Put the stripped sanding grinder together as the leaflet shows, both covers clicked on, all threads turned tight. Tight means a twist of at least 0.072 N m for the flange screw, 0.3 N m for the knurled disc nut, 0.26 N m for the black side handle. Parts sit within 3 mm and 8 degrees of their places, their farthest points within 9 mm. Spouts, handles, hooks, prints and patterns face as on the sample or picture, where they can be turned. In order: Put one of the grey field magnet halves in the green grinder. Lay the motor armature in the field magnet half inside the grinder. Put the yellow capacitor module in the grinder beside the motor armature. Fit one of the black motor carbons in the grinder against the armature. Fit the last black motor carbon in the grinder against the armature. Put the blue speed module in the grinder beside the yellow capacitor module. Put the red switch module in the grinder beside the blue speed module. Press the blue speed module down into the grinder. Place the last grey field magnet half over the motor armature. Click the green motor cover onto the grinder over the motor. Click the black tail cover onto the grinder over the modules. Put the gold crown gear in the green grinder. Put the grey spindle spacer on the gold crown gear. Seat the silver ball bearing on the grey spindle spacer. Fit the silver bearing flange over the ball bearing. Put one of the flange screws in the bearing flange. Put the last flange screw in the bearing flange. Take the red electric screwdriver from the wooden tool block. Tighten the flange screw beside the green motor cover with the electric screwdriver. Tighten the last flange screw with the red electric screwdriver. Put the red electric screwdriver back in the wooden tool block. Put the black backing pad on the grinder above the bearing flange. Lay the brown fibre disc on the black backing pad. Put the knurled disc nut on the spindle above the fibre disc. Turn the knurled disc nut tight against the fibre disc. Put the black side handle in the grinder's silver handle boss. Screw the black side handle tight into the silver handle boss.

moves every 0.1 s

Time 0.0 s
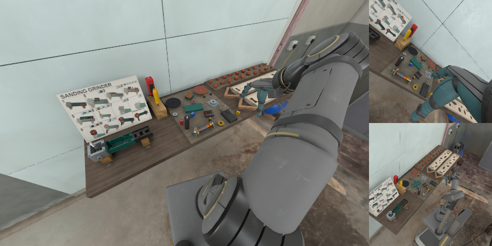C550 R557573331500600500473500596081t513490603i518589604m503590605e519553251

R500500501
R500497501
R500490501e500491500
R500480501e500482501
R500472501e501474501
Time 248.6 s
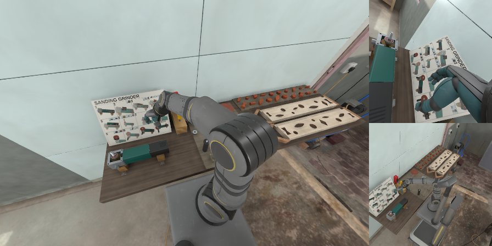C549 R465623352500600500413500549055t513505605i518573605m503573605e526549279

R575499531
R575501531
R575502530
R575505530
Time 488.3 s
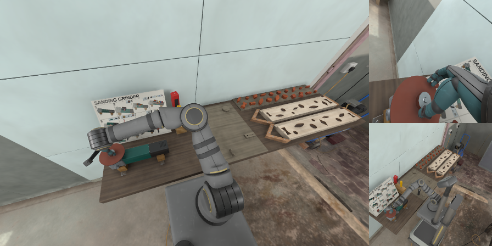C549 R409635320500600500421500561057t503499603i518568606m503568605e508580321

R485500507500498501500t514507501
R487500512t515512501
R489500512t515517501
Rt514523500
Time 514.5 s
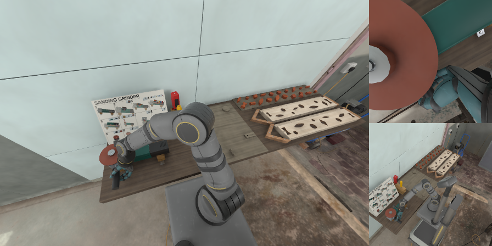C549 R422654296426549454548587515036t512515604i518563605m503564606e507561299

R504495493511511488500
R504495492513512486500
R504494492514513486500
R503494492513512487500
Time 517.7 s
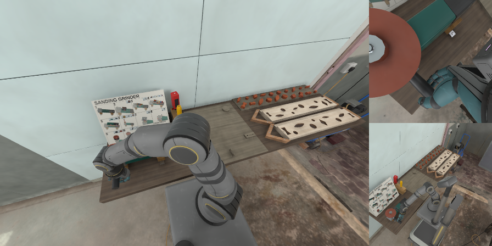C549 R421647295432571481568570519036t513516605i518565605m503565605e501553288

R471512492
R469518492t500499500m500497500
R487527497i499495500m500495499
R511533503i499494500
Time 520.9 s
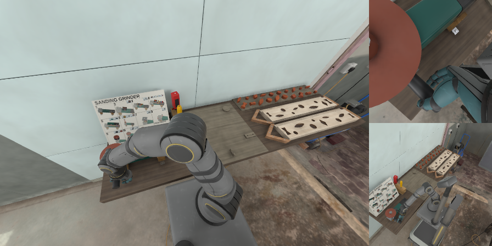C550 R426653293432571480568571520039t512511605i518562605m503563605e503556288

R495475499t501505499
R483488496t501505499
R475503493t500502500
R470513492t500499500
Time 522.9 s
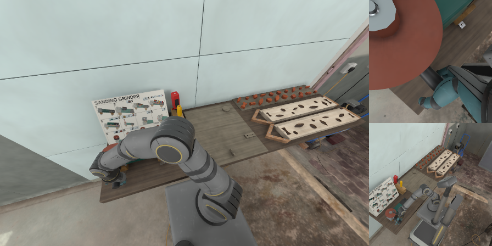C549 R416657294432571481568570519035t513515604i517563605m503563605e494559291

R529495509i500499500
R525478507i500501500
R520472506
R509470503
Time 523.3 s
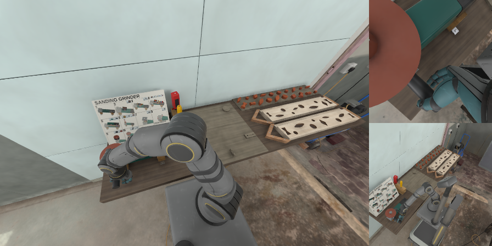C550 R426653293432571480568571520040t513511605i517563605m503563605e503556288

R495475499t500506500i500501500
R483488495
R475502493t500502500
R470513492
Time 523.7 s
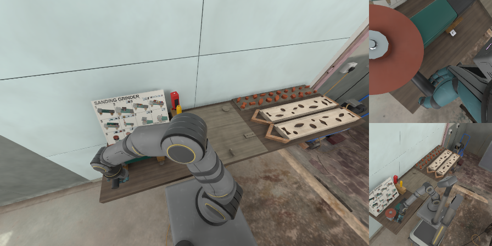C549 R419648295433571481569570519039t513516605i518567605m503567605e500554289

R470520492t500499500
R489531497i500495500
R514532504i500494500
R527516508
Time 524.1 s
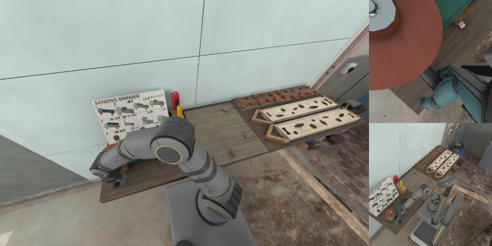C549 R416657294432571481568570519035t513515605i518563605m503563605e494559291

R527496508i500499500
R521480506i500501500
R515477504
R507480502t500504500
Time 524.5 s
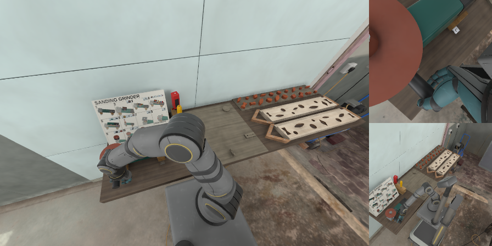C550 R425653292432571480568571520039t513512605i518563605m503563605e502556288

R500486501
R497492500t500505499
hold
Rt500501500
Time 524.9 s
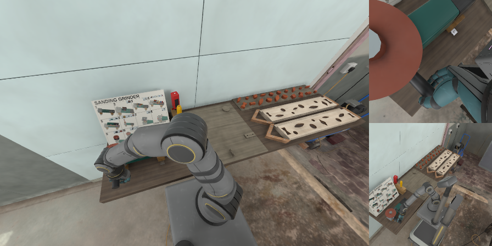C549 R421650295432571481568571519034t513517604i518563605m503563605e500554289

Rt500499500
Rt500498500
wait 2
Rt500501500i500499500m500499500
Rt500505500i500495500m500495500
hold
Rt500504500i500495500m500495500
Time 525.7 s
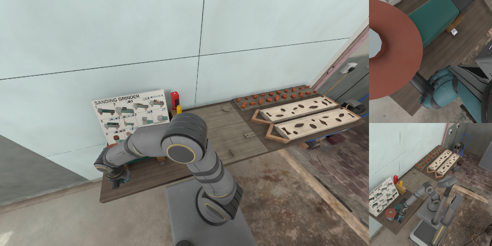C549 R421650295432571481568571519029t513518604i518560605m503560605e500554289

Rt500504500i500495500m500495500
Rt500501500i500499500m500499500
Rt501517496i500489497m500494498
Rt503531488i499480493m501490496
Rt504538482i499475490m501486494
hold
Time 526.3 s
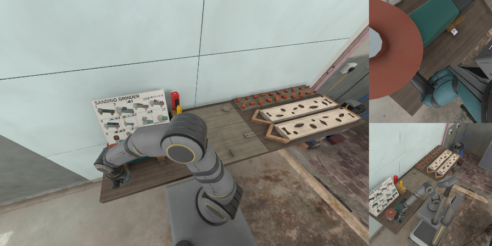C549 R421650295432571481568571519023t513522604i516557605m504558605e500554289

Rt505537482i500474489m500484494
hold
Rt505537481
Rm501485494
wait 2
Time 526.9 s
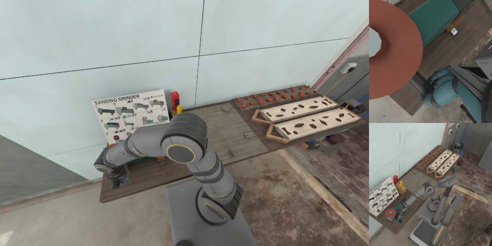C549 R421650295432571481568571519022t513522604i519556605m504557605e500554290

R502499501499500506500
R502500502496500513500e514495506
R503501502494499520500
R503502502493499524500
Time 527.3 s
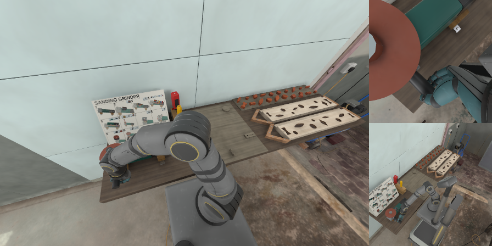C549 R421650295426564479561577517022t514522604i519556605m504557605e503553291

R503502502494500524500
R502501502495500523500
R502501502495501520500
R502501502495500518500
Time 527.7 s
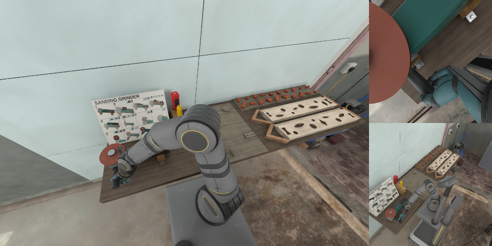C549 R421650295414544475542590512022t514521604i519556605m504556605e508553295

R502500502496500514500
R502500502497500511500
R501499502498500508500
R501499502498500506500
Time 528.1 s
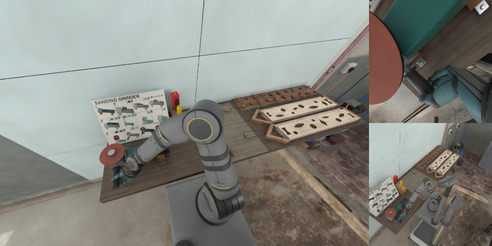C549 R421650295409532474531595509022t514521605i519555605m504556605e512555302

R501499502499500506500
R501499502499500505500t505539480m500487495
R501499502499500505500
R501499502499500505500
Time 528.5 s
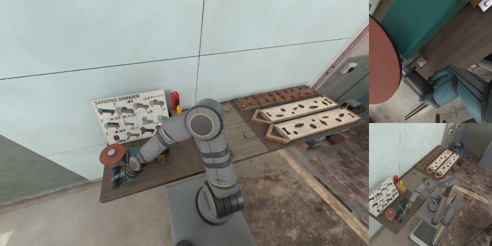C549 R421650295408529473528596508022t514520605i519555605m504556604e513556306

R501499502498500505500
R501499502498500505500
R502499502499500505500
R502499502499500505500
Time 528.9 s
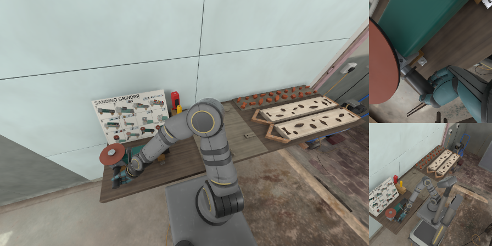C549 R421650295407525473524597507022t514521605i519555605m504556604e515558309

R502498502
hold
hold
hold
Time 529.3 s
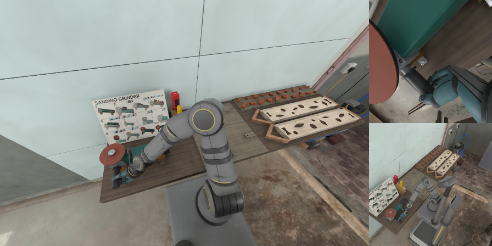C549 R420650292407523471522597507022t514521605i519555605m504556604e514558309

R501499501500500500500
hold
hold
hold
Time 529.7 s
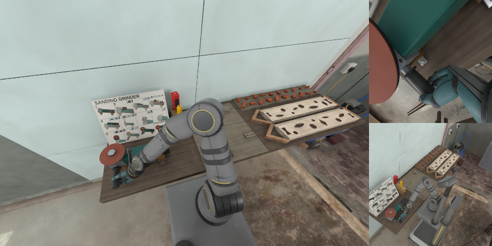C549 R421650295407524473523597507022t514520605i519555605m504556604e515558309

hold
R501499501500500500500m499488496
hold
hold
hold
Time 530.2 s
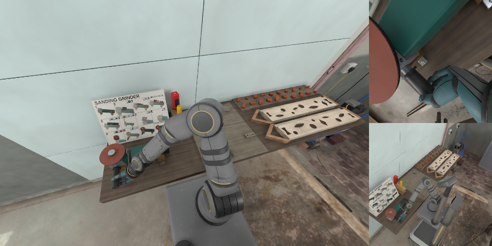C549 R421650295407525473524597507022t514520605i519555605m503556604e514558308

Rt502526491i498485495m501493498
Rt500505499i500497499m500499499
Rt500499500i500501500m500501500
Rt500499500i501501500m500501500
Rt500499499i500502500m500502500
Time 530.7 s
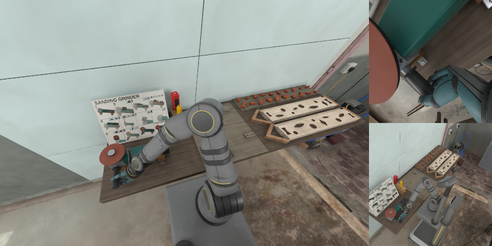C549 R421650295407525473524597507027t514518605i520557605m503558604e514558309

Rt500498499i500502500m500502500
Rt500493499i500508500m500508500
Rt499494500i499508501m500508501
Rt499497500i499506500m500505500
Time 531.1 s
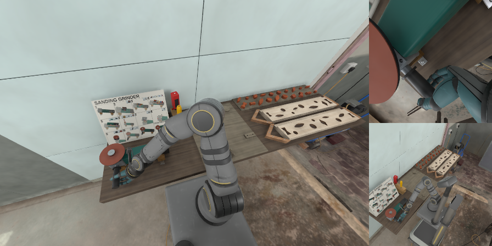C549 R421650295407524473523597507040t514512604i519565605m503565605e514558309

Rt499500500i499501500m500501500
Rt499502500i499499500m500499500
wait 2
R505498502499500501500t500495500i500505500m500505500
R510497504499500503500t500489500i500511500m500511500
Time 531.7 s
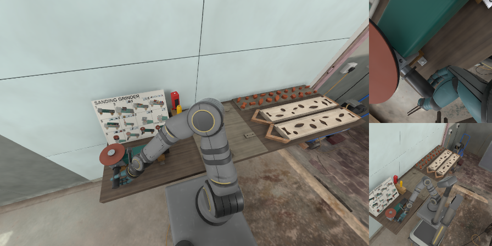C549 R421650295407524473523597507043t513512604i518567605m503567605e515558309

R521494507
R530491510
R539483512
R542474513
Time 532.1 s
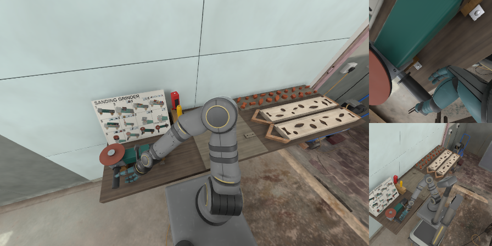C549 R430647298406522473521598506060t512503604i518575605m503575605e524558311

R537466512
R529463509500500500500
R518471506
hold
